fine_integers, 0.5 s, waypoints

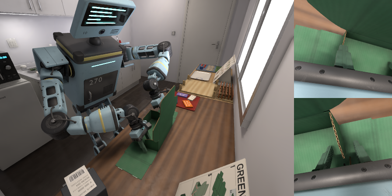R 573 -87 22, 43 10 -90, 23 -97 0, 52. L 537 139 84, 49 13 -86, 25 -97 0, 0. Base. Camera 879 -470 586, -55 68 -49, 78 63 0
57339,-8734,2172,-29864,-3407,-6998,5174,53652,13893,8414,-29426,-3654,-8019,0,0,0,0

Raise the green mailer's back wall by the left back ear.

57464,-8728,2029,-29825,-3462,-7060,34,53963,14164,7317,-29412,-3686,-7899,0,-22,-4,-1
